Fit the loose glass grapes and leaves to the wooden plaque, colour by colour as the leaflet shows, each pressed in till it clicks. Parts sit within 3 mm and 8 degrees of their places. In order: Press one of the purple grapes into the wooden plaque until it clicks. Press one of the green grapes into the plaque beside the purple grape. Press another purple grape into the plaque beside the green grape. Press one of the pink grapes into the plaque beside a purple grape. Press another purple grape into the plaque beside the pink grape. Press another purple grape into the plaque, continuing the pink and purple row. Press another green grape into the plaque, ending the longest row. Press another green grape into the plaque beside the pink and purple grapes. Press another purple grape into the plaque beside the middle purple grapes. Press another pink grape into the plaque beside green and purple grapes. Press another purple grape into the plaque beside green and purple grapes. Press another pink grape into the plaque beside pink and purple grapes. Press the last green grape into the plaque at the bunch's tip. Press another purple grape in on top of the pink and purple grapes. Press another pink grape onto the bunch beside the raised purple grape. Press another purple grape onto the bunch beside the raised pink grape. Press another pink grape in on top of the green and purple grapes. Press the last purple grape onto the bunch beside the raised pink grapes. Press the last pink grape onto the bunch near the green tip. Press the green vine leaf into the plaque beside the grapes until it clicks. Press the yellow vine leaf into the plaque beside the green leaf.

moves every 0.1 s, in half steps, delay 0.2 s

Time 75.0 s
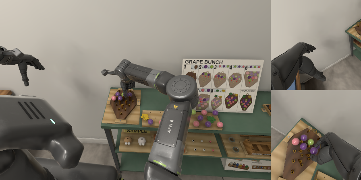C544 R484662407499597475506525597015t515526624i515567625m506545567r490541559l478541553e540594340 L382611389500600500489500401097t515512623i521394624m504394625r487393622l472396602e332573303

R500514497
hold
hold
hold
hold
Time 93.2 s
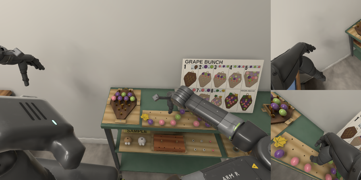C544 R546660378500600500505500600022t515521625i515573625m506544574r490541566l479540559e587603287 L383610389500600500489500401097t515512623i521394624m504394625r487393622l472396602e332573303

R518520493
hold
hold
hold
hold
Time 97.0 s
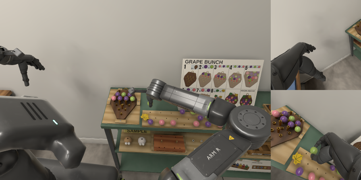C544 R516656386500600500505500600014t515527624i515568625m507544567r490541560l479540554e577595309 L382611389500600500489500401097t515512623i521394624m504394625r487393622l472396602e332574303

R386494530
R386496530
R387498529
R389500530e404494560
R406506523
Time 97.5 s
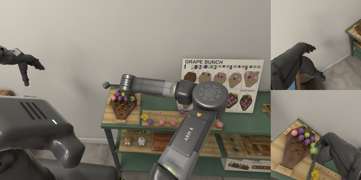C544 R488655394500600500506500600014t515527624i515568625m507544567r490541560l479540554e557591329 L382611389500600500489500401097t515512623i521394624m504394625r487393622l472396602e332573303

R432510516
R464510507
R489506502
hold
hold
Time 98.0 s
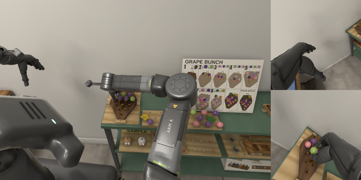C544 R470657399500600500506500600014t515527624i515568625m507544567r490541560l479540554e539591340 L382611389501600500489500401097t515512623i521394624m504394625r487393622l472396602e332574303

R502498499
R502502499
R502520499
R503538497
R502544496
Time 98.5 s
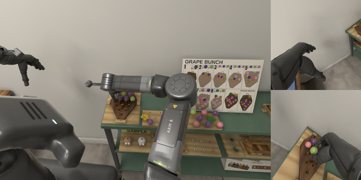C544 R470658399500600500506500600014t515527624i515568625m507544567r490541560l479540554e539592340 L382611389500600500489500401097t515512623i521394624m504394625r487393622l472396602e332574303

R503534497
R502524499e495508504
R503520497
hold
hold
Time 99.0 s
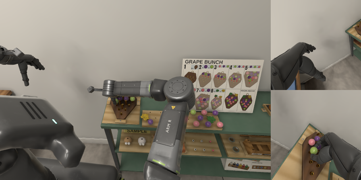C544 R470667399500600500506500600014t515527624i515568625m507544567r490541560l479540554e538596341 L382610389500600500489500401097t515512623i521394624m504394625r487393622l472396602e332573303

R502498499
hold
hold
hold
hold
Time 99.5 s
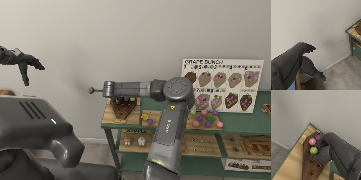C544 R470668399500600500506500600014t515527624i515568625m507544567r490541560l479540554e538597342 L382611389500600500489500401097t515512623i521394624m504394625r487393622l472396602e332573303

R502498496
R505498496
hold
R503496497
hold
hold
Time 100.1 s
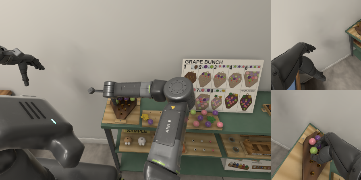C544 R470668399500600500506500600014t515527624i515568625m507544567r490541560l479540554e538597342 L382611389500600500489500401097t515512623i521394624m504394625r487393622l472396602e332573303

R502506499t501514496i502485496
R502514499t503528490i504472490l500500499
R500522497t505539482i507462482m500500498r500501498l500501498
R503528497
R503528497t505539482i507462482m500501497r500501497l500501498
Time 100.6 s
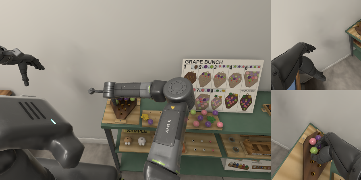C544 R470669399500600501506499600012t515528624i515567625m507544567r490541560l478540554e538597342 L382610389500600500489500401097t515512623i521394624m504394625r487393622l472396602e332573303

hold
Rm500501498
hold
hold
R503512497t502521493i503479493
R503500497t501500500i500499500
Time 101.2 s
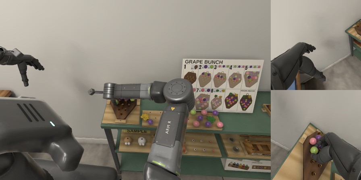C544 R470670399499600502506498600012t515529624i516567625m507545563r490542557l478541552e538598342 L382610389500600500489500401097t515512623i521394624m504394625r487393622l472396602e332573303

R503496497t500499500i500501500
R503490497t500498500i500501500
R505470496t500499500i500501500e500478494
R515450495t500498500i500502500
R545444488497500500500t500494500i500504500m500499505r500499502l500499502
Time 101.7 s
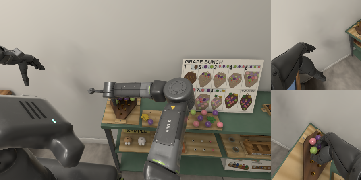C544 R470669399500600500506500600016t515527624i516570625m507545563r490542557l478541552e538598342 L382611390500600500489500401097t515512623i521394624m504394625r487393622l472396602e332573303

R581456480i500503500m500498507r500497504l501497503
R609474477494500500500m500498507r500498506l501498505e587490448
R618490474494500500500m500500506r500500504l500500504e592494439
R622496473493500501500r500500502l500500503e587502435
R618500472493500501500m499501503r500500502e586512431
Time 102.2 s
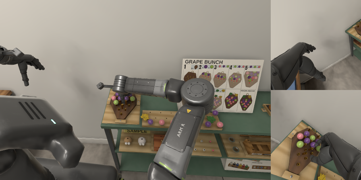C544 R486659395500600498506502600022t515521624i516573625m507543570r490540562l479539556e550592334 L382610389501600500489500401097t515512623i521394624m504394625r487393622l472396602e332573303

R618496474493500501500l500500502e576510429
R620496473493500501500m500500501r500500502
R618498472492500499500r500500502
R620496473492500499500l501500501
R618496474492500499500
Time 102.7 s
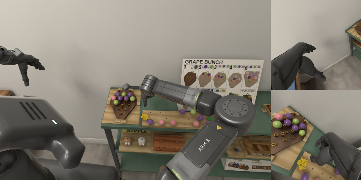C544 R515659389499600492506508600022t515521624i516573625m506544574r490540565l478539559e570594317 L382611389500600500489500401097t515512623i521394624m504394625r487393622l472396602e332573303

R620498473492498499500e545522427
R618496474492498499500e536516432
R618496474492500499500e530516437
R618496474492500499500e526518441
R617498473493500501500
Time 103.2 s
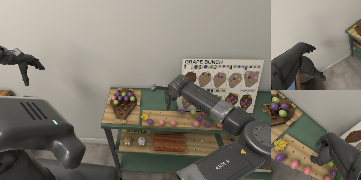C544 R544658383499599485505515599022t515521624i516573625m506544574r490540566l479539559e583600299 L383610389500600500489500401097t515512623i521394624m504394625r487393622l472396602e332573303

R618498474493500501500
R618498474494500500500
R615504474493500498500
R604514476494500500500
R575522483494500500500
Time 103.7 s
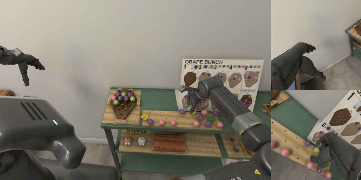C544 R573658376499598480505520598022t515521624i516573625m506544574r490540566l479539559e588605286 L383610389500600500489500401097t515512623i521394624m504394625r487393622l472396602e332573303

R546528489
R520520496
R506508498499500498500
hold
hold
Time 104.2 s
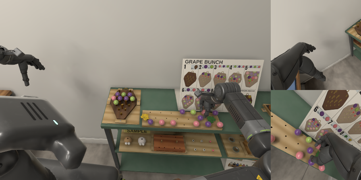C544 R587663373498597477505524597022t515521624i516573625m506544574r490540566l479539560e589608283 L383610389500600500489500401097t515512623i521394624m504394625r487393622l472396602e332573303

hold
hold
R497498500
R496498501
hold
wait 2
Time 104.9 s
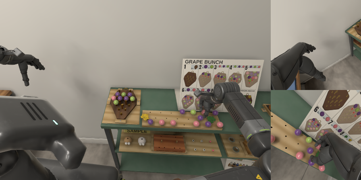C544 R587663373499597476505524597022t515521624i516573625m506544574r490540566l479539560e589608283 L383610389500600500489500401097t515512623i521394624m504394625r487393622l472396602e332573303

R499520498e496496501
R499540498
R499546498
R499538498t500502500i499498500
R499522498t500507500i499493500
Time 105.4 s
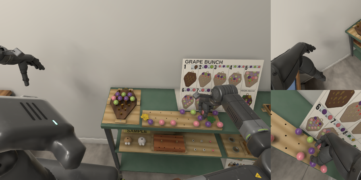C544 R586668373499597476505524597022t515521624i516573625m506544574r490540566l479539560e589608284 L383610389500600500489500401097t515512623i521394624m504394625r487393622l472396602e332573303

Rt500511500i500489500
Rt500502500i500497500
R500498500t501504499i501496499m500500497r500500497l500500498
hold
Rt501508499i501493499m500500497r500500497l500500497
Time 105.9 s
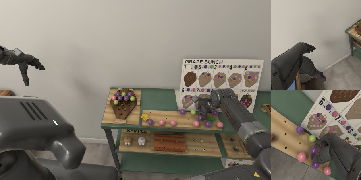C544 R586672373499597476505524597015t515526624i515568626m507544574r490540566l479539559e589609284 L383610389500600500489500401097t515512623i521394624m504394625r487393622l472396602e332573303

Rt500507499m500500497r500500497
R499492498m500500497l500500498
R499482498m500500497r500501498l500501498
R497472500m500500497r499501498
R494464502
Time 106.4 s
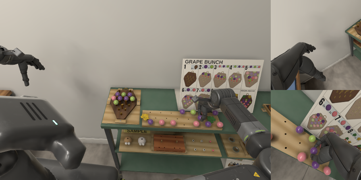C544 R586672373499597476505524597014t515526624i515567626m507544569r491540561l479539556e589609284 L383610389500600500489500401097t515512623i521394624m504394625r487393622l472396602e332573303

R484458503
R467452508
R442448513
R418454518
R396464521e488472532
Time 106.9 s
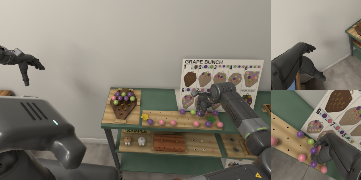C544 R582663374499597476505524597014t515526624i515567626m507544566r490541560l478540555e589607284 L383610389500600500489500401097t515512623i521394624m504394625r487393622l472396602e332573303

R386478522e483468544
R384486521
R386494522
R385494520
R385494520
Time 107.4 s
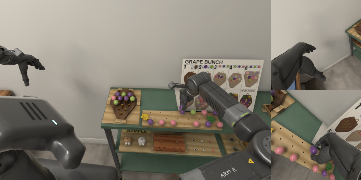C544 R557657380499597476505524597014t515526624i515567626m507544566r490541560l478540555e585601293 L383611389500600500489500401097t515512623i521394624m504394625r487393622l472396602e332573303

R384494521e460470567
R386494522e454466566
R384494521
R385494523
R388494526501502502500
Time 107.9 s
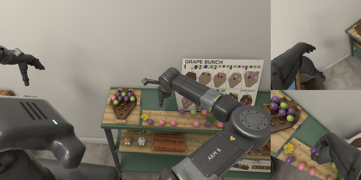C544 R529656385499597476505524597014t515526624i515567626m507544566r490541560l478540555e577595308 L383611389500600500489500401097t515512623i521394624m504394625r487393622l472396602e332573303

R389496527e430484572
R389496527e424484568
R389496530e417486566
R393498529e413490562
R396500529
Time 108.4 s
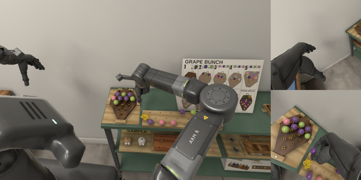C544 R501655392499597476506524597014t515526624i515567626m507544566r490541560l478540555e561590325 L382610389500600500489500401097t515512623i521394624m504394625r487393622l472396602e332573303

R412504526
R439512518
R467514510
R489506502t501507499r500501499l500500499
hold
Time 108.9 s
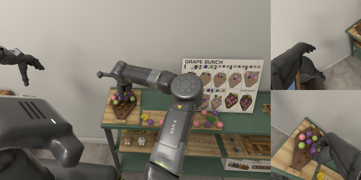C544 R480657399499597476506524597014t515527624i515567626m507544566r490541560l478540555e542590338 L382611389501600500489500401097t515512623i521394624m504394625r487393622l472396602e332573303

hold
hold
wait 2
R503498497
R506498498
hold
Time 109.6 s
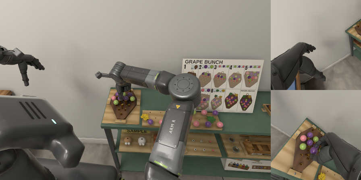C544 R479658399499597476506524597014t515527625i515567626m507544566r490542559l478540554e541591339 L382611389500600500489500401097t515512623i521394624m504394625r487393622l472396602e332573303

hold
hold
R500520497
R500538497
R500546497e494516508
R502532499
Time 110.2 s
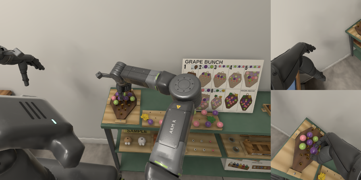C544 R479659399498597477506523597014t515527625i515567626m507544566r490542559l478540554e541591339 L382611389500600500489500401097t515512623i521394624m504394625r487393622l472396602e332573303

R500522497
R502514496
hold
hold
R502500499
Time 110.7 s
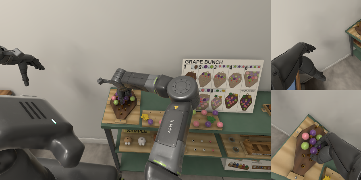C544 R479667399499597476506524597014t515527625i515567626m507544566r490542559l478540554e541594340 L382611389500600500489500401097t515512623i521394624m504394625r487393622l472396602e332573303

hold
hold
Rt501503499i500497499
Rt500501500i500501500
Rt500499500
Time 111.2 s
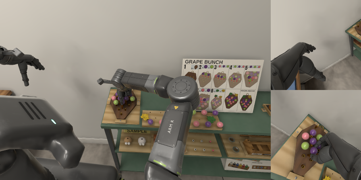C544 R479667399498597476506524597014t515527625i515567626m507544566r490542559l478540554e541595340 L382611389500600500489500401097t515512623i521394624m504394625r487393622l472396602e332573303

Rt500498500i500502500
Rt500497500i500502500
Rt500497500i500503500
Rt500495500i500505500m500500503r500500502l500500502
Rt500497500m500500505r500499505l501498503
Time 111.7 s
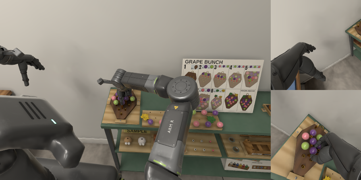C544 R479667399499597476506524597016t515525625i515569626m507544566r490542559l478540554e541595340 L382611389500600500489500401097t515512623i521394624m504394625r487393622l472396602e332573303

Rt500499500m500500506l501498503
Rm500500505r500499504l501499503
R503494500i499504500r500500502
R501486502503500500500i499505500r500500502
R501478502506500500500l500500501
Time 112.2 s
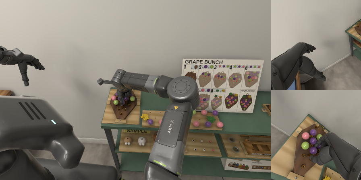C544 R479668399499597476506524597021t515521625i516570625m507544572r490540564l479538557e541595340 L382611389500600500489500401097t515512623i521394624m504394625r487393622l472396602e332573303

R500474500510500499500l500500501
R502478496513500499500t500506500i500494500r500500501
R502486496513500499500t500512500i501488500
R503494495513500499500t500513500i501488500
R500498494510500499500t500505500i501490500
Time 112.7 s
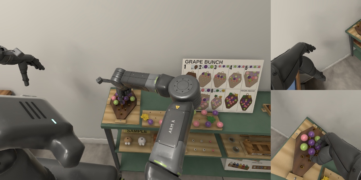C544 R479663400499598482506518598021t515523625i515574625m507544574r490540566l478539559e542592339 L382611389500600500489500401097t515512623i521394624m504394625r487393622l472396602e332573303

R500500494507500499500t500504500i500495500
R502504496504500499500t500503499i500497499
R503508497t501514496i502488496m500500498r500500498l501501499
R503514497t500504499i500496499m499500500r500500499l501500500
R500520497t500509497i501491497m500500498r500500498l500501499
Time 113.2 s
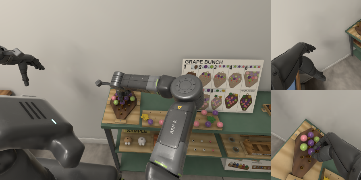C544 R479663399500599490506511599002t515534625i516559625m507544574r490540566l478539559e543592338 L382611389500600500489500401097t515512623i521394624m504394625r487393622l472396602e332573303

R500526497i501493498m500500497r500500497l500500497
R502532496t500502499i500498499e492510507
Ri500499500m500500497r500500497l501500498
Rm500500497r500500497l501501498
Rm500500497
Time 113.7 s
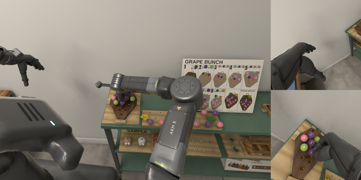C544 R479665400499600491506509599000t515539623i517553624m507544570r490540563l479539556e543592338 L382610389501600500489500401097t515512623i521394624m504394625r487393622l472396602e332573303

Rt501502500r500501498
R505526496r500501499
R505508496t501500500i500501500m500500502r500500501l500500501
R506488495t501496501i499504501m500499505r500500502l500500503
R514470488t501488501i499512501m500500505
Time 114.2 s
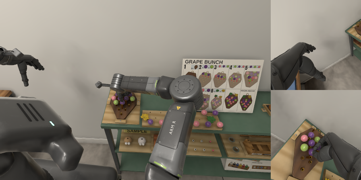C544 R479665400499600491506509599000t514539623i516554624m507544567r490541560l479540554e542592338 L382610389500600500489500401097t515512623i521394624m504394625r487393622l472396602e332573303

R525458481t500482502i499517501m500500505r500500502l500500503
R555468463501500502500t500486501m500500502r500500502
R583484446503500500500m499500502r500500502e581486443
R602496438506500500500r500500502l500499501e593494430
R605498435r500500502e597500419
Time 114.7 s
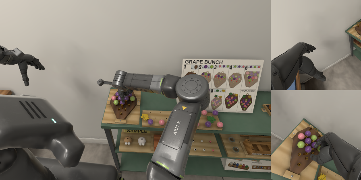C544 R484660396500600490506510599019t515523625i515571625m507544574r490541563l479540558e548589334 L382610389501600500489500401097t515512623i521394624m504394625r487393622l472396602e332573303

R604498434504500499500e593514414
R602498435504498499500r500499501l501500501e588518406
R604498434506498500500r500499501e586528394
R602500435506498500500e578534388
R602508435504500499500
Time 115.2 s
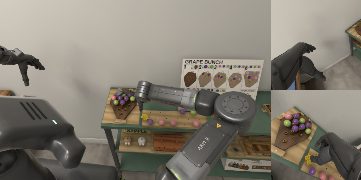C544 R509659381500600495506505600023t515521625i515573625m506544574r490541565l479539559e571591314 L382611389500600500489500401097t515512623i521394624m504394625r487393622l472396602e332573303

R594516440504500499500
R568524457504500499500
R542528472e524544445
R516520488e510526478
Re505514493
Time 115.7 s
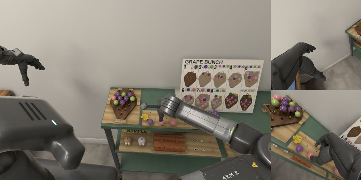C544 R532662367499600500505500600023t515521625i515573625m506544574r490540566l479539560e587602288 L383610389500600500489500401097t515512623i521394624m504394625r487393622l472396602e332573303

hold
hold
R500500500
R500508500
R500524503
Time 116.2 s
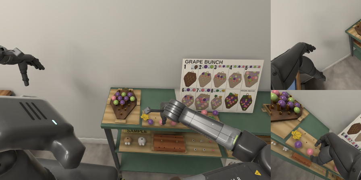C544 R534664366500600500505500600023t515521625i515573625m506544574r490540566l479539560e588605285 L382610389500600500489500401097t515512623i521394624m504394625r487393622l472396602e332573303

R500536503
R500538503
R500528500t500506500i500494500
R500514500t500512500i500489500
Rt500504499i500497499m500500499l500500499
